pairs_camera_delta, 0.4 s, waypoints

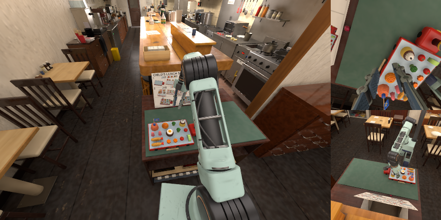R 85 -39 797, -16 82 55, 76 45 -46, 35. Base. Camera 707, 0 -70 -71

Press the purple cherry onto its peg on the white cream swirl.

position x=-4 y=-30 z=+30 rotation rx=-4.6 ry=+14.8 rz=+25.5
